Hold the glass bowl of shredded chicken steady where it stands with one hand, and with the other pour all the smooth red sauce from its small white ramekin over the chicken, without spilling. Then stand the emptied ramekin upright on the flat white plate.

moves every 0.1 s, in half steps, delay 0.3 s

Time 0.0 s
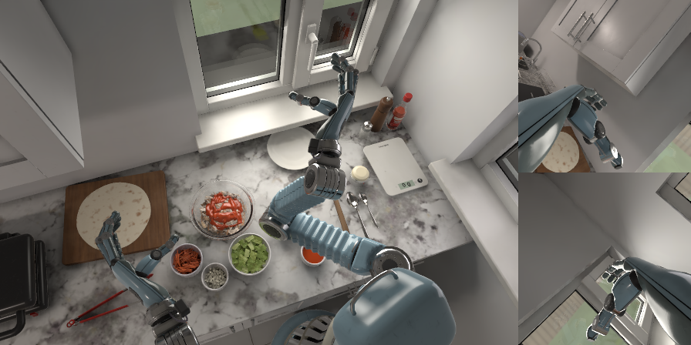C562 R535655394434500575573480565108t516523626i525655627m507655627r489656622l472656603e518736340 L442683313529517594594513469108t516477626i525345627m507345627r489344622l472344603e473753235

hold
R501494498e495494490 L501494498
R501484498e485482471 L503482500e503486503
R504470498e483468459 L503468497e507472504
R504458498e486456458 L503458497e509460502
R503450497e489446461 L503450500e506452502
R501446498e489442464 L500446500e502448504
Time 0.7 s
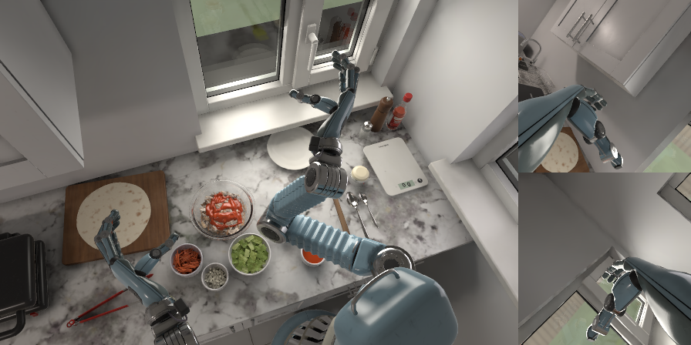C562 R535652394433500575573480565108t516523626i525655627m507655627r489656622l472656603e516734337 L442680313529517594594513469108t516477626i525345627m507345627r489344622l472344603e473751235

R500452500e492450472 L500452500e503454503
R500460500e497460479 L500460500e506460500
R500462500e499462480 L500462500e507462501
R500462500e499462480 L500462500e507462501
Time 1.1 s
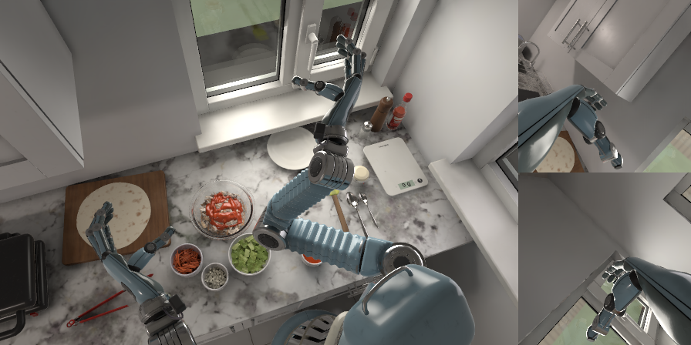C562 R535639393433501575573480565108t516523626i525655627m507655627r489656622l472656603e513719327 L442668313529517594594513469108t516477626i525345627m507345627r489344622l472344603e475738236

R500462500e497460479 L500462500e506462500
R500462500e497458479 L500462500e506462500
R500458500e497456479 L500460500e504460501
R500460500e497456476 L501460498e506462502
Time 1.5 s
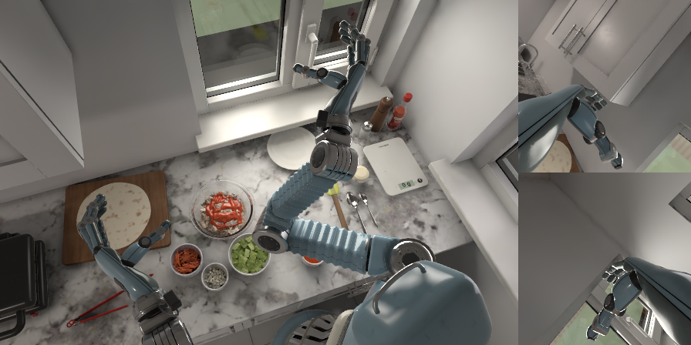C562 R535631394434501575573480565108t516523626i525655627m507655627r489656622l472656603e513710323 L442659313529517594594513469108t516477626i525345627m507345627r489344622l472344603e476729236

R498470499e498466475 L501470498e508470499
R500484500e498478475 L500484500e508482499
Re497488482
hold
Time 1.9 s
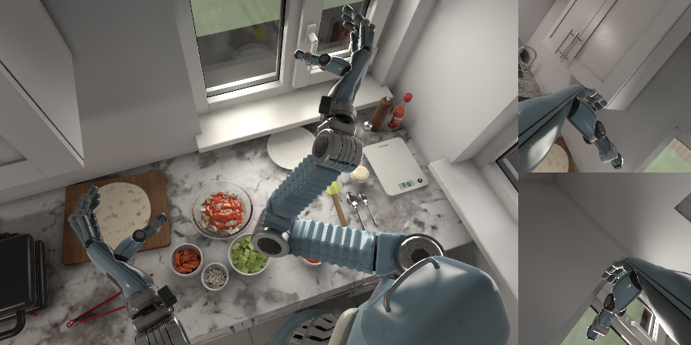C562 R535623394433500575573480565108t516523626i525655627m507655627r489656622l472656603e512700318 L442651313529517594594513469108t516477626i525345627m507345627r489344622l472344603e478721236

hold
hold
R501498498
R502506504501496498500e505510512 L502504501t500493501i500511500m500511500r500511500l500506503
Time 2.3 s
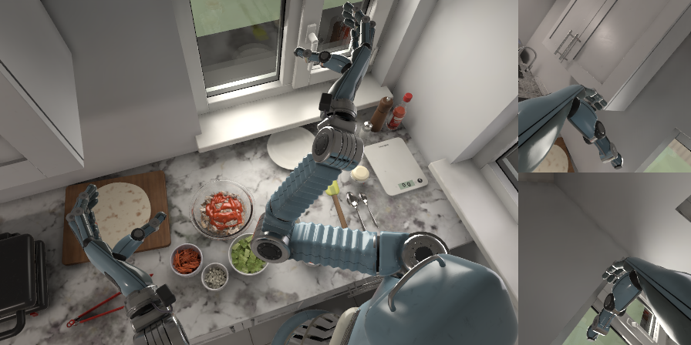C562 R535622394434501575573480565108t516523626i525655627m507655627r489656622l472656603e511699315 L442651313529517594594513469108t516477626i525345627m507345627r489344622l472344603e478720237

R504524514504490495500e517532533 L502518507497500497500t500491502i500512500m500512500r500512500l500509503
R506542524507482495500e531556553 L504532514493500496500t500489500i500512500m500512500r500512500l500511502
R511554530509476492500e549574572 L504540520491500495500t500490500i500512500m500512500r500512500l500512500
R512564532510472488500e562584572 L503548521491498495500t500488500i500512500m500512500r500512500l500511499
R513570527512468486500e568586556 L503556524490498494500t500492500i500512500m500512500r500512500l500511499
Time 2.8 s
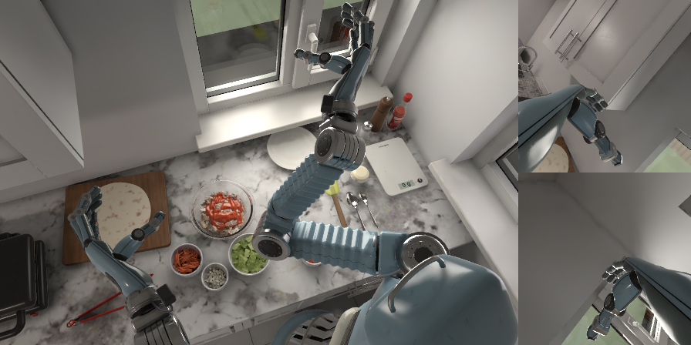C562 R535626396430500571569477569108t516523626i525655627m507655627r489656622l472656603e515706322 L442654314529519594594511469099t516470628i525355627m506355627r489355622l472352607e479722236

R513566522510470488500e577584548 L504552522490500494500t500494499i500512500m500512500r500512500l500511499
R515552516509478492500e605586562 L503542518491500495500t500495498i500505500m500505500r500505500l500505500
R516542512508484494500e674594593 L501536514493498496500t500492500i500505500m500505500r500505500l500505500
R509542511505484491500e709580589 L501532514495498496500t500488500i500503500m500503500r500503500
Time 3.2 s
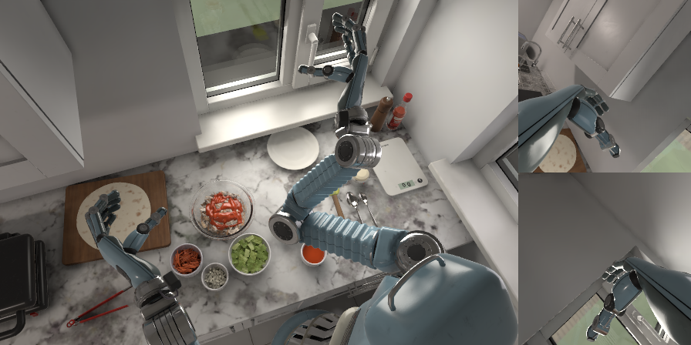C562 R536641402416502554550466580108t516523626i525655627m507655627r489656622l472656603e531725335 L442665319529524593595504469074t516460628i525370627m506370627r489369622l472367606e482726237

R509554511505480488500e709564546 L506538518494500495500t500499500i500502500m500501500
R512570510509474487500e684564493 L502552523490500494500t500493501i500507500m500505500
R518580507512470484500 L499562526488500492500t500498500i500501500m500501500e507512495
R522588506510468482500 L499564528488500492500t500490500i500505500m500503500e499508483
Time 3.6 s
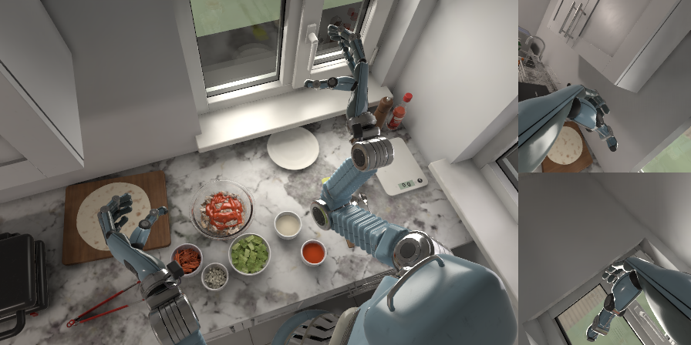C562 R538651404410505542537458583108t516523626i525655627m507655627r489656622l472656603e571743350 L443674323529528591595500470057t516449628i525377627m506376627r489376622l472374606e484729238

R526592501510470482500 L499564528490498494500t500498499i500497500m500499500e502508489
R527594497510472482500 L499564528489498491500t500498500i500501500m500501500
R526594491507472482500 L501562530489500491500t500501500i500497500m500499500
R527594487506474481500 L501564530490500494500e503504497
